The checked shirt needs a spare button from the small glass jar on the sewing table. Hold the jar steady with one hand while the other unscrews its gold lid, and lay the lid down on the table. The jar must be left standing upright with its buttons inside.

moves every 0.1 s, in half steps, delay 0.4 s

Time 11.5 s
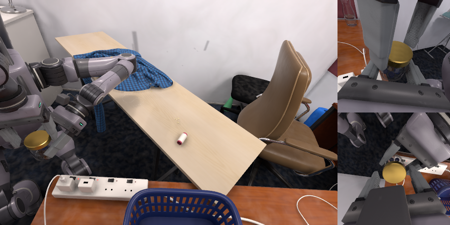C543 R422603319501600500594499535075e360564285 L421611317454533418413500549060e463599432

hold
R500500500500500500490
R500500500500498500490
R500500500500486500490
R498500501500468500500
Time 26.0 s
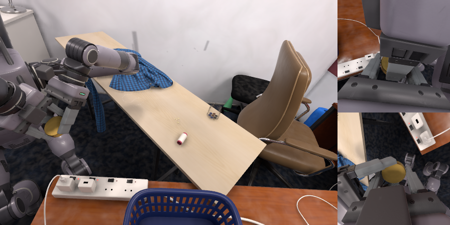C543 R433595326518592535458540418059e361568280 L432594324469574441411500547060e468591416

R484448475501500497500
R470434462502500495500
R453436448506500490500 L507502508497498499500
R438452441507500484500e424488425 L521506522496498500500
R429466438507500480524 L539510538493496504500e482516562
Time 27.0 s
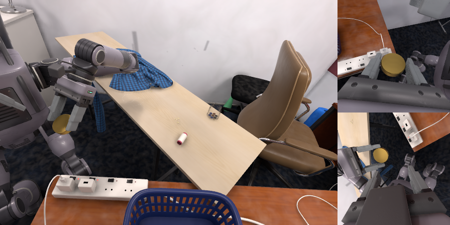C543 R419577311530587539464548420070e343563265 L437596329469572438411501545060e466593425

L572522568489494504500
R500500500500500500500 L570522569487494505500
L569522567487496505500
L571522566489496504500
L568526565489494504500
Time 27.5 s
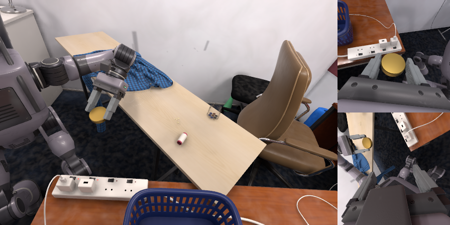C543 R407573302538582543469555423094e329566255 L456601347469562428408501540060e453598449

L564536563491494505500
L562548559491496505500
L558558555492496502500e499506503
L555562554492496502500e504508498
L554562552494496501500e512508493
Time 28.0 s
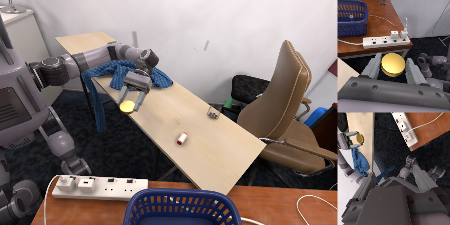C543 R407573302538582543469556423094e329566255 L474606364470552420407501536060e442598459

L549568548495498503500
L541572541495498503500
L529570527
L511558512
L502542504
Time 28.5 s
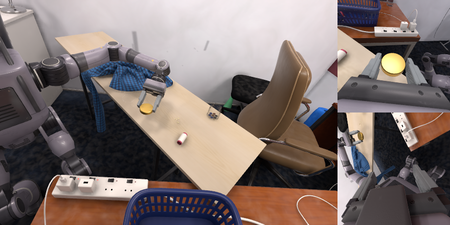C543 R407573302538582543469555423094e329566255 L493623381472543414405501531060e442599459

L500528500
L500516500
hold
hold
hold
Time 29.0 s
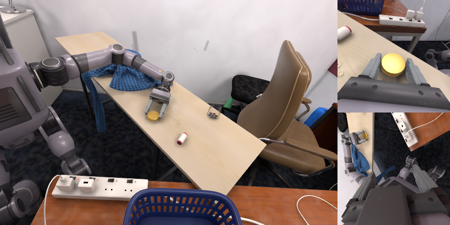C543 R407573302538582543469555423094e329566255 L499639388472541413405500530060e447600455

hold
hold
R504500500
hold
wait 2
L500506500503500501517
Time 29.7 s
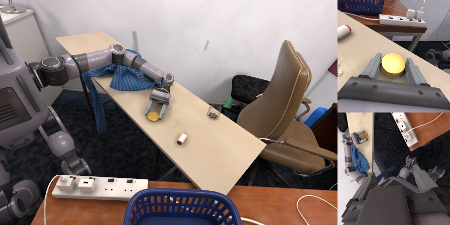C543 R407573302538582543469556423094e329566255 L499640388472540412405501530060e447600455

L500500500
L502486504506498499500
L504468507510498497524
L505448513514500497500
L506434519518500495500
L509428525523500492500
L510428526527500492500
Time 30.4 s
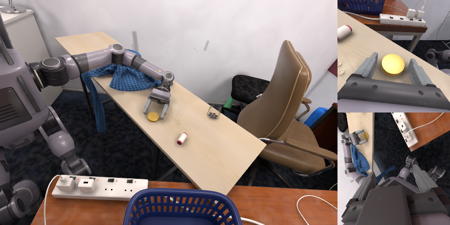C543 R408573302538582543469555423094e330566255 L499638388473542413404500530091e446600455

L510434526527500492500
L509440525526502493500
L506454519519502494500
L505468513511500496500
L502482508506500499500
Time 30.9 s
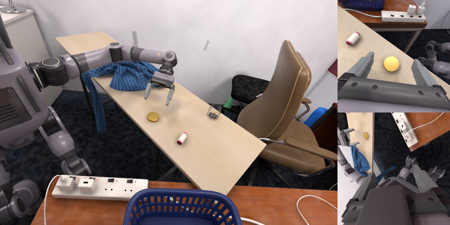C543 R407573302538582543469555423094e330566255 L501620395477561425404500530094e445598456

hold
hold
hold
hold
hold
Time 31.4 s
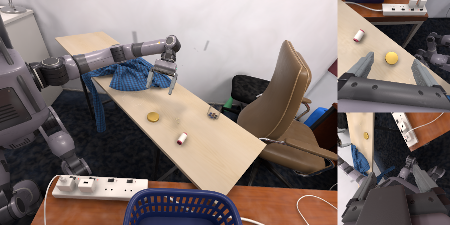C543 R407573302538582543469555423094e330566255 L503610399479572434405500530094e449598453

hold
hold
hold
hold
hold
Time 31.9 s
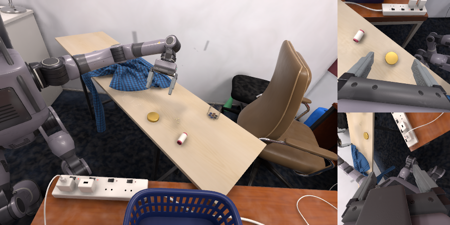C543 R407573302538582543469555423094e330566255 L503610399479572434405500530094e449598453

hold
hold
hold
hold
hold
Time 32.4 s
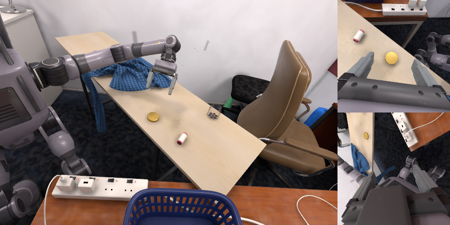C543 R407573302538582543469555423094e330566255 L503610399479572434405500530094e449598453

done
